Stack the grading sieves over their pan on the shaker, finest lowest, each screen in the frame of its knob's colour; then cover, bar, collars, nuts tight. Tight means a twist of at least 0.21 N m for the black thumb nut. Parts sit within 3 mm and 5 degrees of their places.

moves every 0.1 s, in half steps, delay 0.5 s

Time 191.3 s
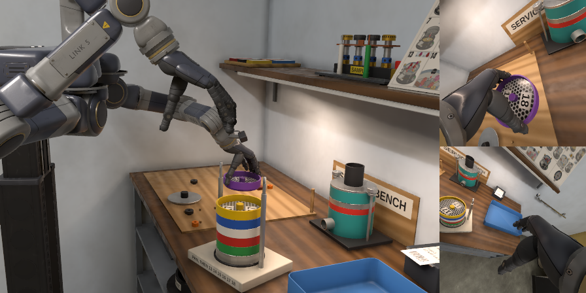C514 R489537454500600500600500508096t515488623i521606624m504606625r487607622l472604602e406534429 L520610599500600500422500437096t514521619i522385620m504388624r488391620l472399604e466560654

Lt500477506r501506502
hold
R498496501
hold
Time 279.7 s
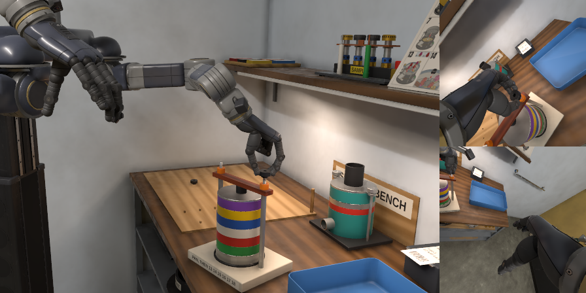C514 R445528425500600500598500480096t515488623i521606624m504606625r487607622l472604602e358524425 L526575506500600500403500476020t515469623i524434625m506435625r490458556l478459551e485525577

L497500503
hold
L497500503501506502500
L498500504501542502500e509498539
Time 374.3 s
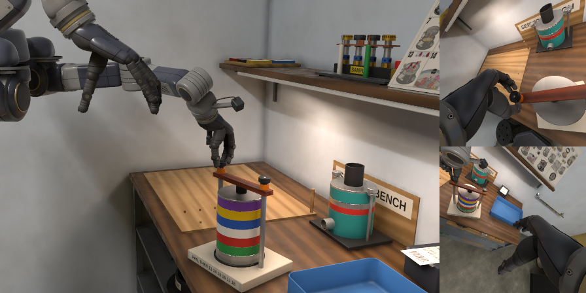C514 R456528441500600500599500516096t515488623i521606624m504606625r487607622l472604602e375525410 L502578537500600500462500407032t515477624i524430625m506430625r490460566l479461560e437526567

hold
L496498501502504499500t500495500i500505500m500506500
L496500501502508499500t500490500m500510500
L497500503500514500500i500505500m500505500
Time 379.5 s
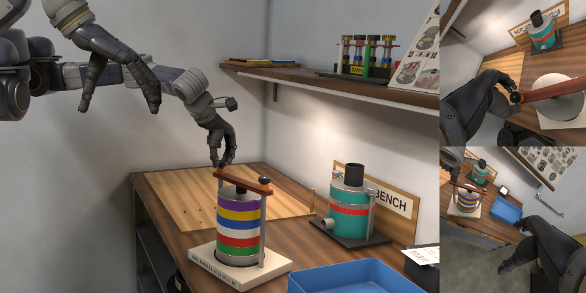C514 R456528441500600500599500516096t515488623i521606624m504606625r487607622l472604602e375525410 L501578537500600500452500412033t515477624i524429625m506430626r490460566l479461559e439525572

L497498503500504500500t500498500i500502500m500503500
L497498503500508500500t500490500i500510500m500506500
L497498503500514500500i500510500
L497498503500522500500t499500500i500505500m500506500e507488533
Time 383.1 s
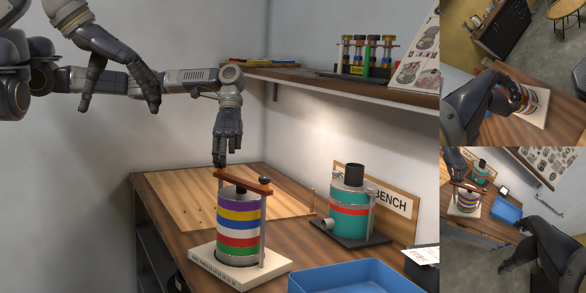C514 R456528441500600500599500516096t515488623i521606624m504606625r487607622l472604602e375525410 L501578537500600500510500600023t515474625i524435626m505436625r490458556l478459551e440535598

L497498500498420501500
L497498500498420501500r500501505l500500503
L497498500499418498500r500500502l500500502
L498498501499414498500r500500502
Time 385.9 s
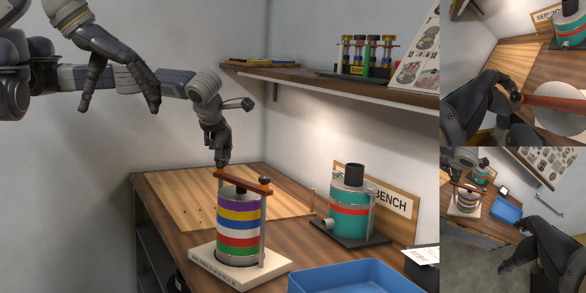C514 R456528441500600500599500516096t515488623i521606624m504606625r487607622l472604602e375524410 L501578537499600501469500405024t516473625i524435626m506434626r490460566l478460559e437525568

L498498504498594501500t502468486r500500497l500500498e494488603
L500498503497596500500i497515495r500500497l500500498
L498498501499596498500r500500497l500500498
L498498501500596500500e482518579
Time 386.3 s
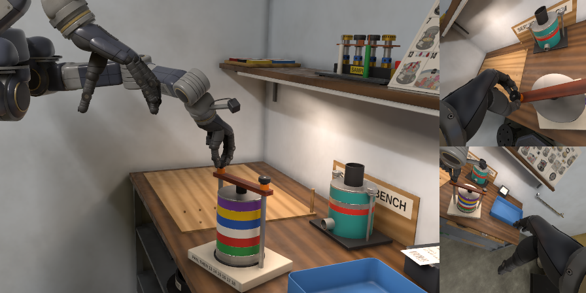C514 R456528441500600500599500516096t515488623i521606624m504606625r487607622l472604602e375524410 L501579537500600501434500425020t516470624i524435625m505434625r490460563l479460557e440522585

L498498501498592501500r500499498l500499498e482518564
L498498501497586500500e487520544
L498496501499582498500
L498496501499578498500t501469487i498516495r499499499l500499499
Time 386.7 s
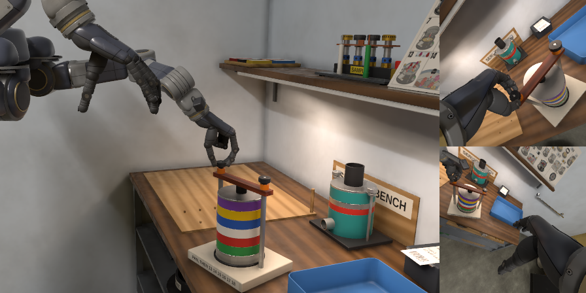C514 R456528441500600500599500516096t515488623i521606624m504606625r487607622l472604602e375525410 L501579537500600501401500486020t517470624i524435625m506435625r491460560l479460554e438522607

L498498501500578500500
L498498501500580500500
L498498501500582500500t501469486r500498499e514524455
L497498500499580498500
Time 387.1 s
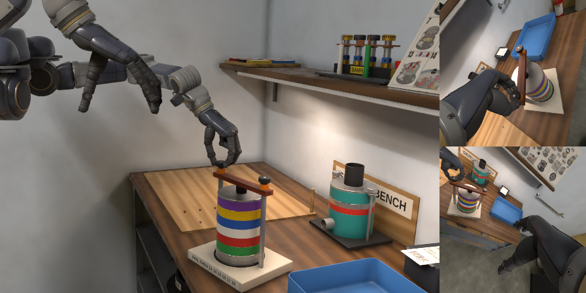C514 R456528441500600500599500516096t515488623i521606624m504606625r487607622l472604602e375525410 L501579537500600501411499545020t517470624i524435625m505435625r491459557l479459552e435525616

L497498500500574500500
L497498500502568499500
L497498500502554499500
L496498501500528500500
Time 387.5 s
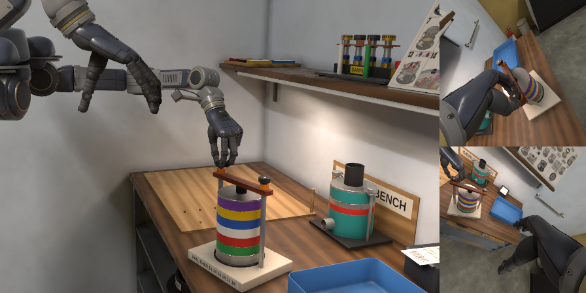C514 R456528441500600500599500516096t515488623i521606624m504606625r487607622l472604602e375525410 L501579538500600500458500591020t516470624i525435625m506435625r490458557l478458551e436535613

hold
hold
L494496499503496500500t500474490i497512496m500512495
L494496499503486500500t500490497i499505498m500505498
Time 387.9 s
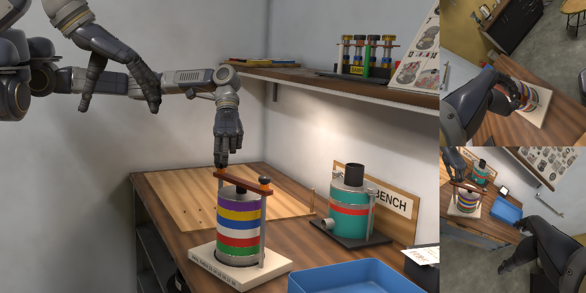C514 R456528441500600500599500516096t515488623i521606624m504606625r487607622l472604602e375525410 L501579538500600500506500600020t516470624i525435625m506435625r490457556l478458551e439536600

L496498501502462499500t500501500i500499500m500499500e495506556
L497498503502438499500t501501500i500498500m500498500
L497498503500428500500t501502500i500497500m500497500
L497498503498422501500t501503500i500496500m500496500e481488565
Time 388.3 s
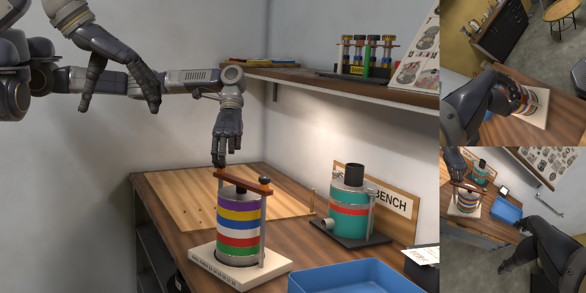C514 R456528441500600500599500516096t515488623i521606624m504606625r487607622l472604602e375525410 L501579538500600499518501598019t516470624i525435625m506435625r490457556l478458551e440534595

L496498501500418500500m500498500
L494498499500420500500i500499500
L496498498499422498500t499502500r500500503l501502502
L497498500499420498500i499500500r500501504l500502505
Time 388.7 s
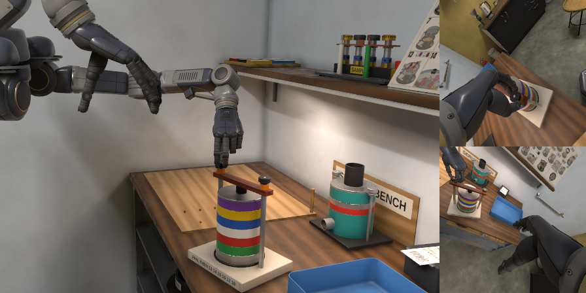C514 R456528441500600500599500516096t515488623i521606624m504606625r487607622l472604602e375525410 L501579537501600501490499600024t516473624i525433625m506433625r490457556l478458551e438536606

L496498501498416501500t499501500m500499500r500504505l500502505
L498498501498412501500r500502505
L498498501500406500500r500500504
L498498501500402500500r500499503l501500502e518480421
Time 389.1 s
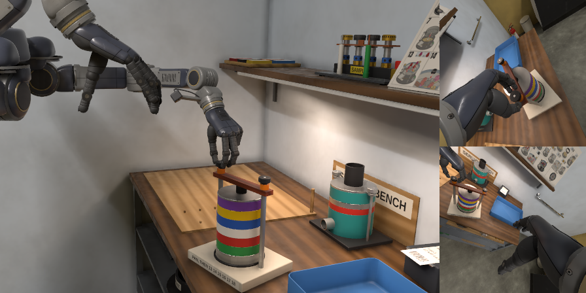C514 R456528441500600500599500516096t515488623i521606624m504606625r487607622l472604602e375525410 L501579537500600501430499572030t516476624i525430625m506431625r490457556l478459551e435528618

L498498501500400500500m501500500r500500502
L497500500500400500500r500500502
L496500501500400500500r500501501l500500502e507508388
L496500501501404502500
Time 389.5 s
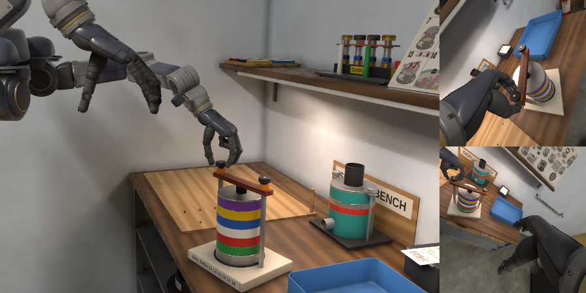C514 R456528441500600500599500516096t515488623i521606624m504606625r487607622l472604602e375525410 L501579537500600501401499515032t516477624i524430625m506430625r490460562l478461556e437521609

L496498501500420500500
L494500502500434500500
L497500503501442502500
L497500503500462500500
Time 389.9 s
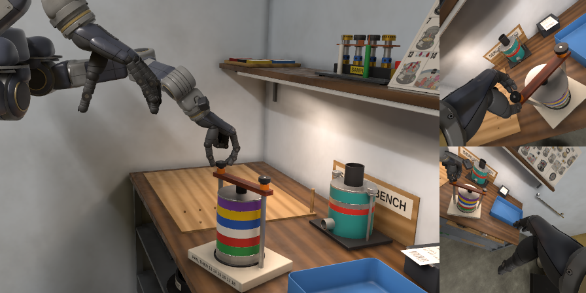C514 R456528441500600500599500516096t515488623i521606624m504606625r487607622l472604602e375525410 L501578537500600500412500452032t516477624i524430625m506430625r490459565l479461558e440520594

L494500502500486500500
hold
hold
hold
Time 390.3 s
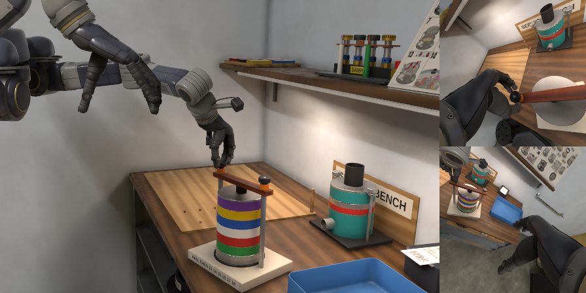C514 R456528441500600500599500516096t515488623i521606624m504606625r487607622l472604602e375524410 L501578537500600500458500409032t516477624i524430625m507430625r490460566l479461560e439523573

hold
L497498503500504500500t499494500i500505500m500506500
L497500503500508500500t500497500i500503500m500502500
L495498504500512500500t500491498i499503499m499504499r500500499l500500499
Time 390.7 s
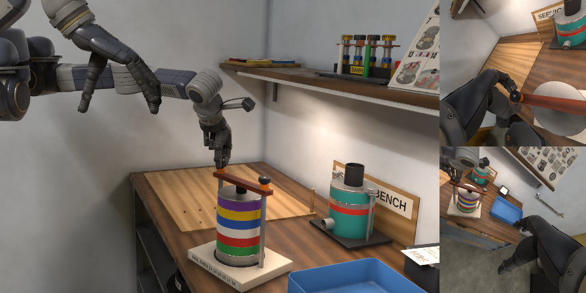C514 R456528441500600500599500516096t515488623i521606624m504606625r487607622l472604602e375524410 L501579537499600500474500404032t516477624i524430625m507430625r490460566l479461560e436525564

L495498504499522498500t502479494i499509498m499509497r500500497l501500498
L498498504499544498500t503468487i498515495m499515494l501500497e514480564
L498498504500566500500t503469487i498516495r500500497
L497498505500580500500t503468487m500515494r500500497l501500497
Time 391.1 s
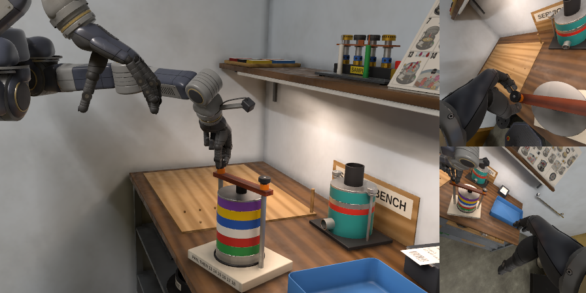C514 R456528441500600500599500516096t515488623i521606624m504606625r487607622l472604602e375524410 L501579537499600500472500404029t515476624i524431625m507431625r490460566l479461560e437525565

L498498504500588500500t502469487i498515495r500500497e502482600
L498498504500594500500r500500497l500499498
L498498504498596501500r500500497l500500498e491494596
L498498504498598501500
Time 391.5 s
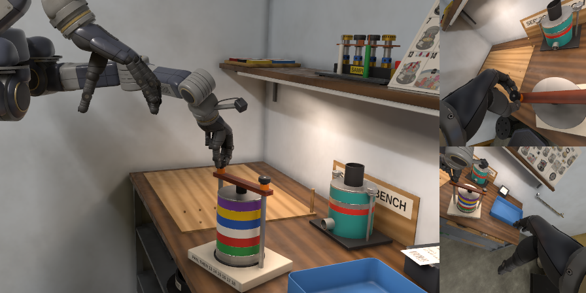C514 R456528441500600500599500516096t515488623i521606624m504606625r487607622l472604602e375524410 L501579537500600500454500411021t516470624i523435625m506434624r490460563l479461557e439523574

L498498504499598498500r500499498l500499498e483518584
L498498504499592498500
L500498503498586501500
L500498503498582501500t501469487r499499499l500499499e491542530
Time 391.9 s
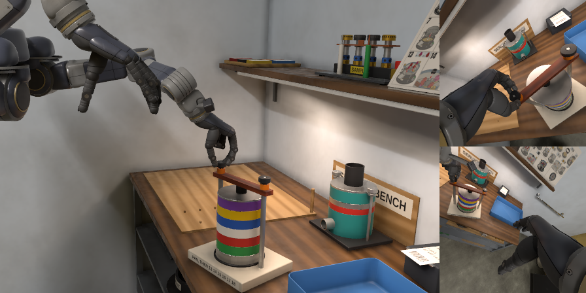C514 R456528441500600500599500516096t515488623i521606624m504606625r487607622l472604602e375524410 L501579537500600501406500466020t516470624i523435624m506435624r491460559l479460554e439519601

L500498503499580498500
L500498503499578498500
L500498503497578500500r500498499
L498498501498582501500e516530453
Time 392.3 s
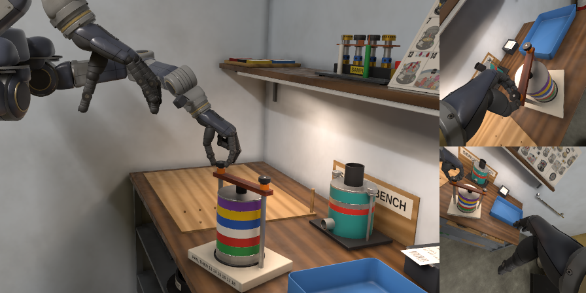C514 R456528441500600500599500516096t515488623i521606624m504606625r487607622l472604602e375525410 L501579537500600501404500529020t516470624i523435624m506435624r491460557l479460552e436522613

L498498501500582500500
L500498500500574500500
L500498500500566500500
L497498500500554500500
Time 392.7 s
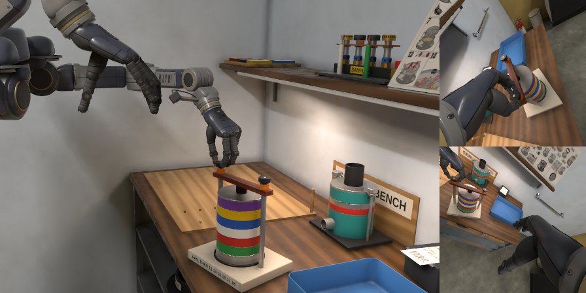C514 R456528441500600500599500516096t515488623i521606624m504606625r487607622l472604602e375525410 L501579537500600501438499578020t516470624i523435624m506435624r490459556l478459551e435532617

L497498500498530501500
hold
hold
hold
